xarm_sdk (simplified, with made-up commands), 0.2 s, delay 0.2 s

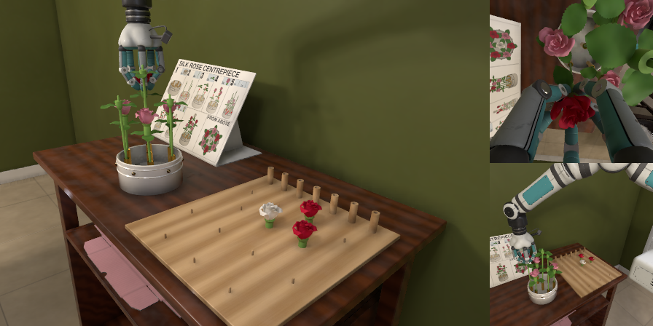R 577 412 247, -3 -6 -100, -75 66 -2, 11, tips 0 -15 146, 17 -5 146, 8 13 145, -7 9 144, -11 -3 145. Base. Camera 135 -471 418, 63 69 -37, 75 -66 3
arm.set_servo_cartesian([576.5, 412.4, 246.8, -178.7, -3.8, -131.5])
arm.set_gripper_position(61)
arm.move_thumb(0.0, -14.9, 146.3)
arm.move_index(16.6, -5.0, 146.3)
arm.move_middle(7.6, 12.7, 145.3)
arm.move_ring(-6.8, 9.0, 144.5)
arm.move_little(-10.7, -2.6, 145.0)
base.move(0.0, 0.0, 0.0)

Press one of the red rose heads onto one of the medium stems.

arm.set_servo_cartesian([575.1, 409.1, 245.6, -179.1, -1.8, -131.5])
arm.set_gripper_position(0)
arm.move_thumb(0.0, -9.1, 143.1)
arm.move_index(7.8, -2.1, 142.2)
arm.move_middle(4.9, 5.0, 141.5)
arm.move_ring(-3.7, 5.8, 142.4)
arm.move_little(-2.9, -1.4, 140.5)
